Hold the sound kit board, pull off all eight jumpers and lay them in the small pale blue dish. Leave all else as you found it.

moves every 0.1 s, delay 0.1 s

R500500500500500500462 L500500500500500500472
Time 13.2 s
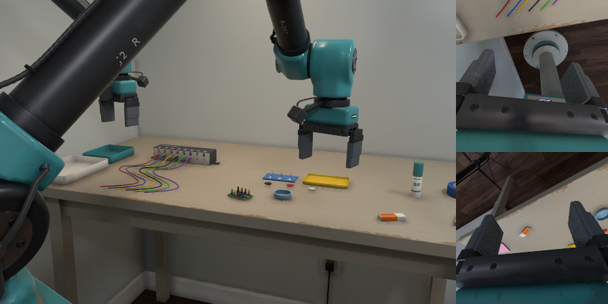C513 R549554467500600500424500565094 L426549540500600499576500435094

R501500505502504502500 L509501499500496500500
R502501512504510505500 L522504497500490500500
R503503519506517509500 L536507495500483500500
R504503525507522512500 L547509494500477500500
R505503528507525514500 L553510493500475500500
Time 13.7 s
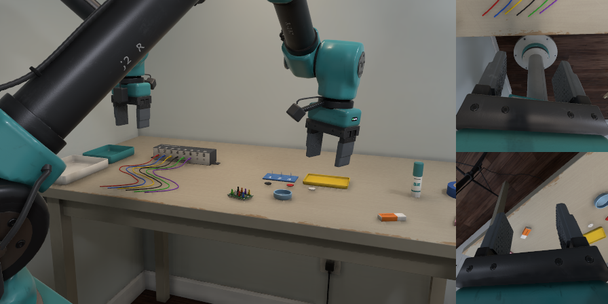C513 R550555475489599509442486580056 L441552539499600499589500455066

R505503529506525515500 L554511493500474500500
R504503529505525516500 L553511493500474499500
R504503529504524517500 L553511493500474499500
R504504528504523518500 L553513493500474500500
R505504528503523519500 L553515493500474500500
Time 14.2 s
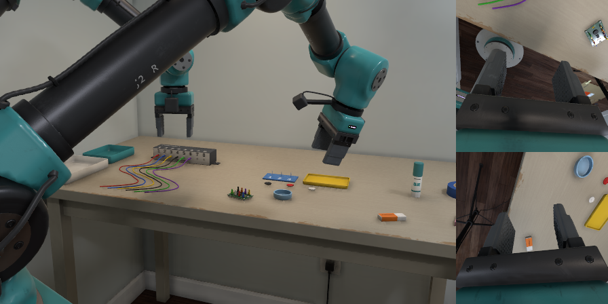C513 R552556490470592525486469594056 L467557536499600499600501498066

R505504528501522520500 L551518493500474499500
R505505528500521521500 L549521493501474499500
R505508526499521521500 L546526494501475499500
R505510526499520522500 L544532495500474499500
R503512525498519523500 L539537495500474500500
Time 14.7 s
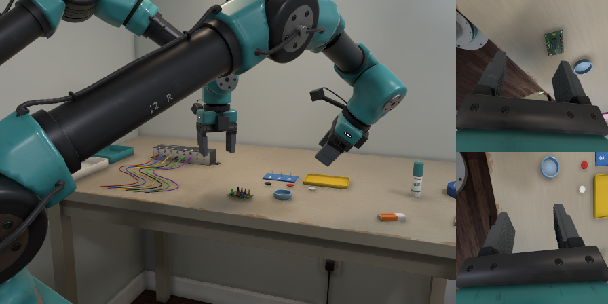C513 R555560506449575543540476589056 L496571532500600500587500549066

R504514523497518524500 L537542495500474500500
R503513519497515522500 L530538496500477499500
R502511514498511517500 L522528498500483499500
R502506509499506510500 L513516499500490499500
R501503503499502504500 L505507499
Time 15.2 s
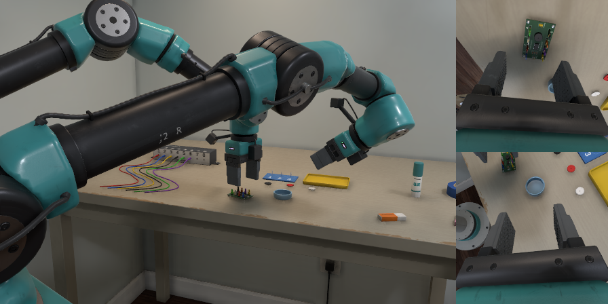C513 R556566515438558553564499577056 L510588531500600499563501577066

hold
L500500500
L500500500500500500484
L500504500
L501509501
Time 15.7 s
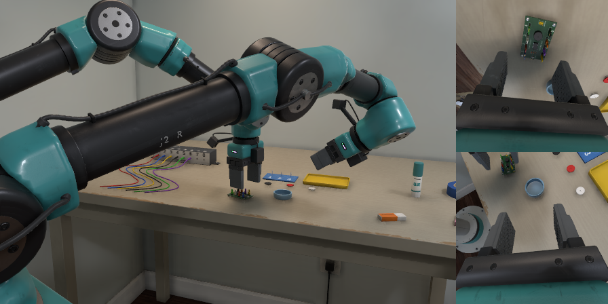C513 R556566515437558553564500577056 L511588530500600500563500578055

L501513501
L501515501501501500500
L500515500
L500513500
L500509500
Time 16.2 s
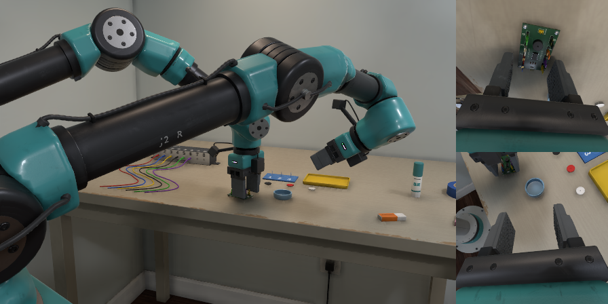C513 R556566515437558553564500577056 L511596531500600500564500577050

L500506500500500500460
L500503500500501500460
L500501500500501500460
L500500500500500500460
hold
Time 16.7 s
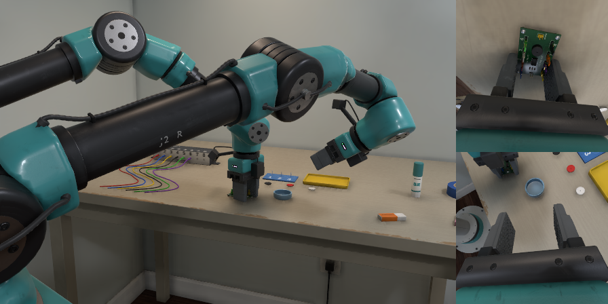C513 R556566515437558553564500577056 L511597531500600500564500577039

L500499501500507500500
L501497501500519500500
L501494502500533500500
L502492503500544500500
L502492505500549500500
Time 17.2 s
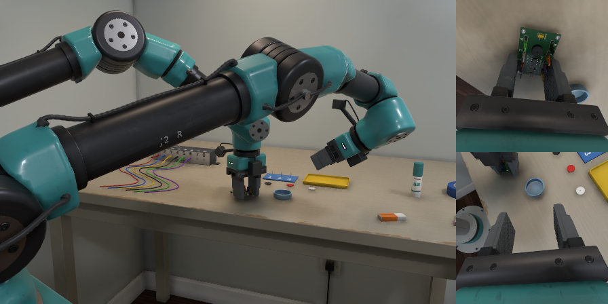C513 R556566515437558553564500577056 L511595532500600500591500541039

L503493507500550501500
L503495507500548499500
L504496507498546496500
R499500502500500500490 L504496507497544494500
R494501506 L503497507497542491500
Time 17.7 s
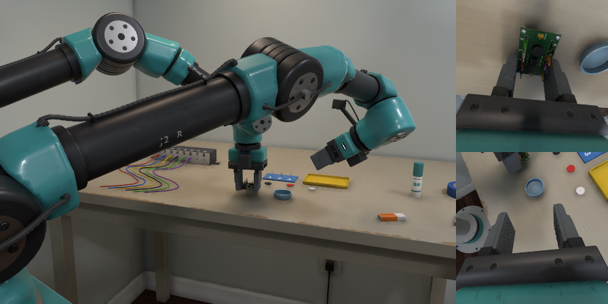C513 R556566516437558553564500577055 L513592535504600496589494455039

R488501510 L503498507496540489500
R482501515500501500500 L503498508496539487500
R477502519 L503498507498539486500
R474502522 L503497506500539485500
R473503523 L503498507501539483500
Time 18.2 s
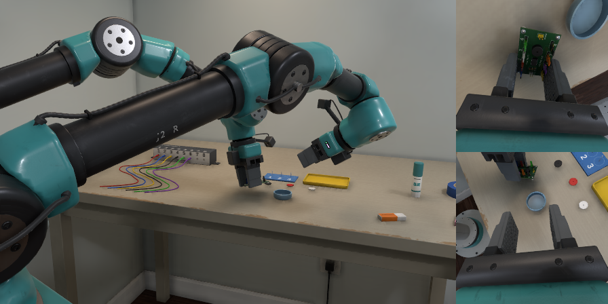C513 R546567524438558553565500576046 L515591539521596482533476409039

R472503523 L503498507502538482500
R473503523 L503498507503538482500
R473502523501501500500 L503498507505537480500
R472503522 L503498507506536478500
R476502520 L502497507506533480500
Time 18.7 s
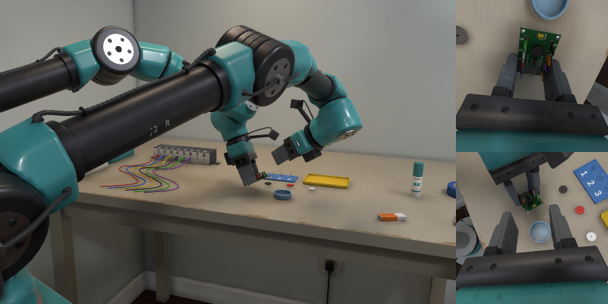C513 R530568536438557554566500575046 L516590543538587468458485410039

R481502516 L503498505506528482500
R490500509 L501499503504516488500
R497500503
hold
L501500500500501500500
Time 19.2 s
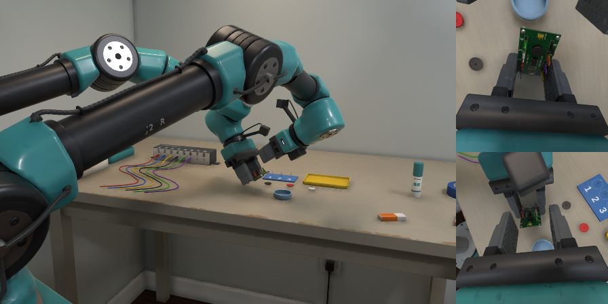C513 R525569540438557554566500575046 L517589544544582463435500424039

hold
L500500500
R499500500500500500466
R497504503
R495508506
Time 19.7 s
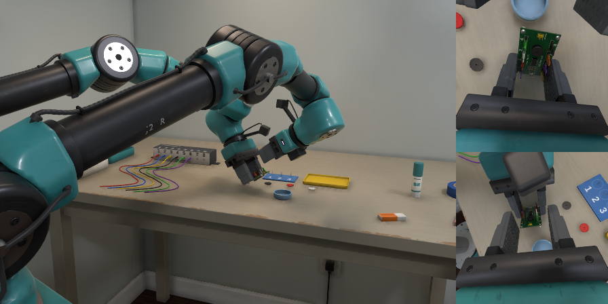C513 R525569541438557554566500575038 L517589544543582462434500425039

R494511508500500499500
R494511509
R491512510
R489514510501500500500
R490513509
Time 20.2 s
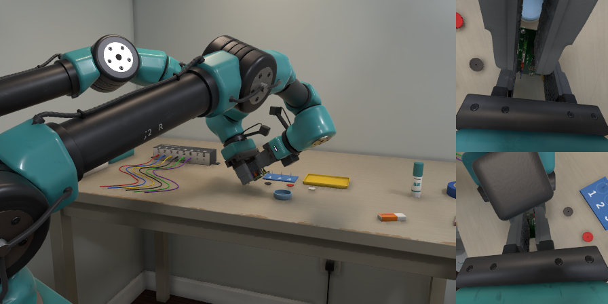C513 R520576546439557554566499576012 L517589544543582462434500425039

R494509506
hold
R499501501
R500500500
hold
R500500500500500500488
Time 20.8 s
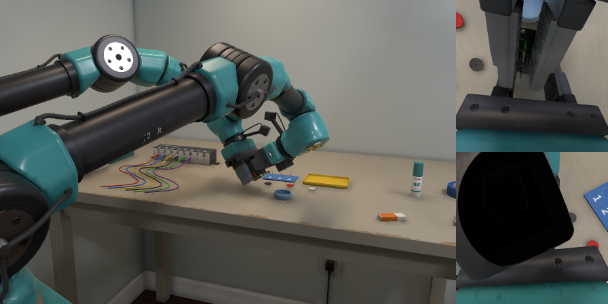C513 R518578547439557554566499576012 L517589544543582462434500425039

hold
R500500500
hold
hold
R499498501
R498496502
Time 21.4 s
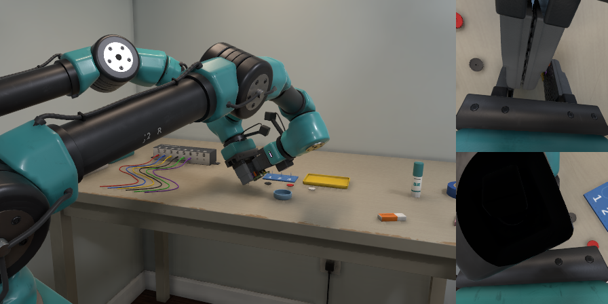C513 R518578547439557554566499576001 L517589544543582462434500425039

R497494503
R497494502
R500493499 L501503499500500501500
R506491495
R517491486
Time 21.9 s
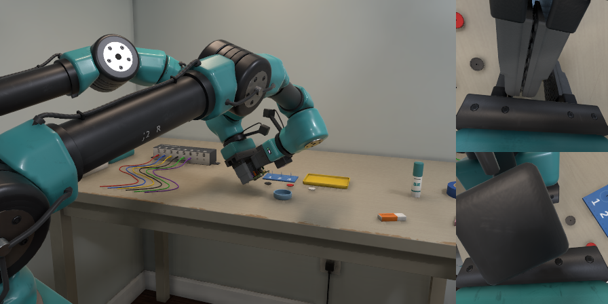C513 R518576548439557554566499576000 L517589544543582462434500425039

R526492478499500500500
R530509477
R529528480499500501500
R520534487
R510528494
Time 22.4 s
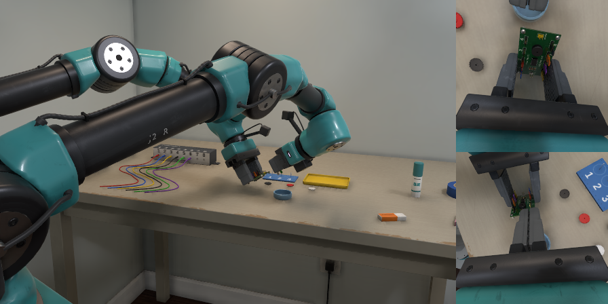C513 R531579538439558554566500575000 L517590544543582462434500425039

R503516499
R501506499
hold
R500500500
hold
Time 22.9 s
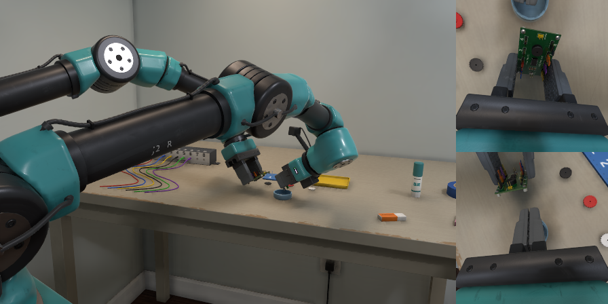C513 R533586537438558554566500575000 L517590544543582462434500425039

R500503500
R500507500
R500508500
R500504500500500500510
R500501500500500500507
hold
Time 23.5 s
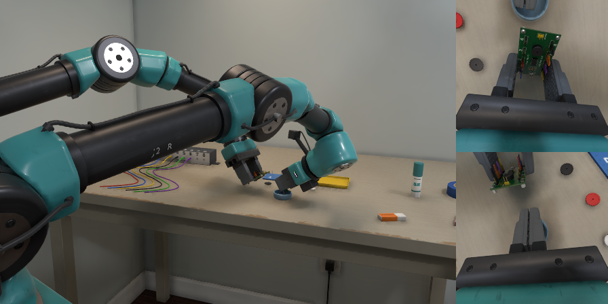C513 R533589537438558554566500575005 L517590544543582462434500425039

hold
hold
R500495500
R499487500
R492478500
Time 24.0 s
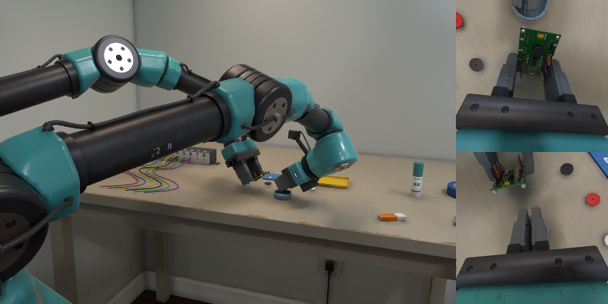C513 R533588537438558554566500575005 L517590544543582462434500425039

R482472499500500500507
R475469499
R474471500501499500500
R476483505
R478498510
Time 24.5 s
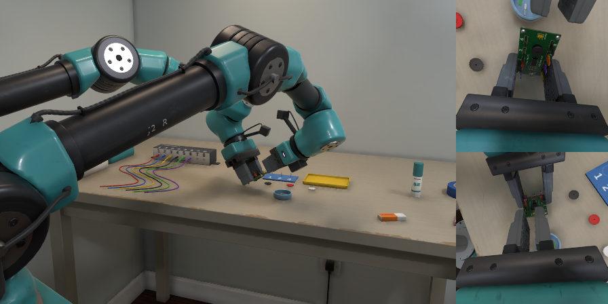C513 R522573537438557554565499576012 L517590544543582462434500425039

R482510512
R485514511
R490513509
R494508506
R497504503
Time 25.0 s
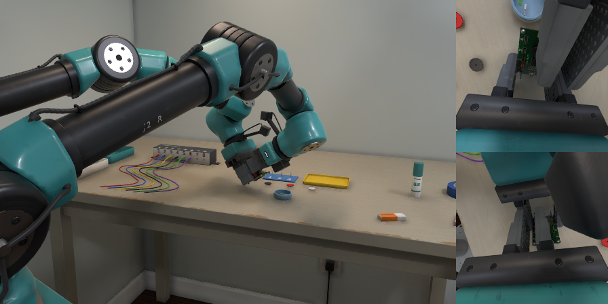C513 R514578542438557554565499576012 L517590544543582462434500425039

hold
R500500500
hold
R500500500500500500488
hold
hold
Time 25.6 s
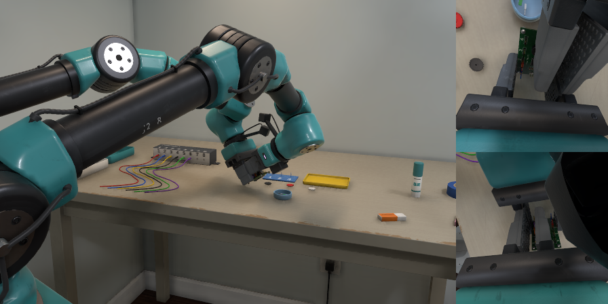C513 R514578542438557554565499576004 L517590544543582462434500425039

hold
hold
R499498501
R498496502
R497494502 L500500500
R497494502
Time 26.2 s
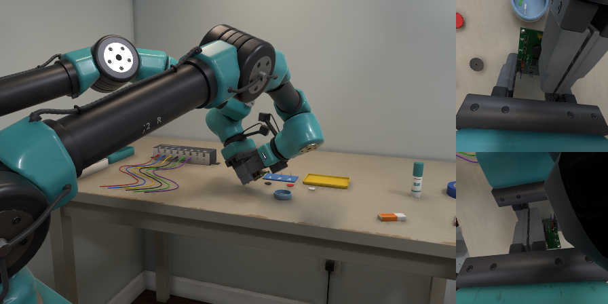C513 R514578543438557554565499576001 L517589544543582462434500425039

R500493499
R506491495
R519491487
R530492481 L500500500500499501500
R535508482 L497501499499492506500
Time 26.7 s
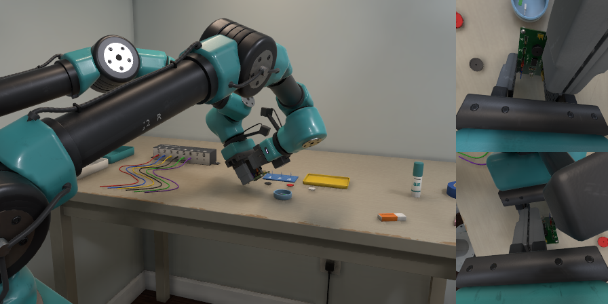C513 R517574540438557554565499576000 L517590544543582462434500425039

R535526487499501500500 L494502497498484513500
R525532493 L492503495497476518500
R512524498 L489504494497469521500
R504517500 L488504494499466521500
R501509500 L489504494500466520500
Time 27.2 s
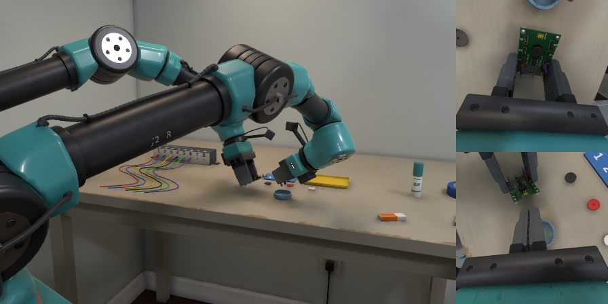C513 R531585535438558554566500575000 L513591542531591474473482405039

L489504494501465519500
L489505494503464517500
R500500500 L490506494505464516500
L490507495505464515500
L493507496505468512500
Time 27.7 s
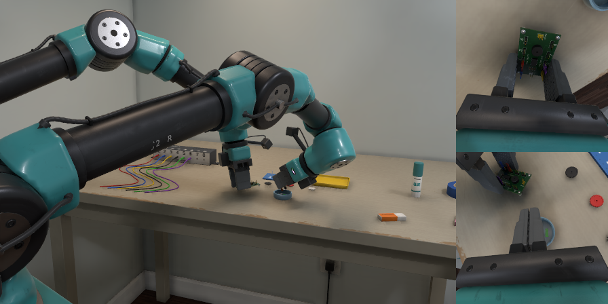C513 R532586535438558554566500575000 L507594539510599492542488410039

L495507497505475509500
L498504499504485505500
hold
hold
R500501500 L500501499
